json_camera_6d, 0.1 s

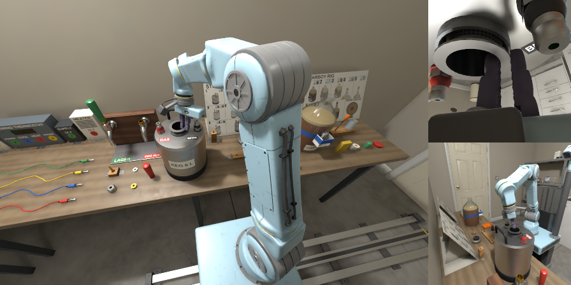R -116 -65 574, -12 83 55, 90 32 -29, 10. Camera 633, 0 -68 -73
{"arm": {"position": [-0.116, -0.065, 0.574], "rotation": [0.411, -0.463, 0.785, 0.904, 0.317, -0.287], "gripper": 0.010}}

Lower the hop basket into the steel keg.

{"arm": {"position": [-0.116, -0.061, 0.578], "rotation": [0.412, -0.463, 0.785, 0.904, 0.317, -0.287], "gripper": 0.000}}
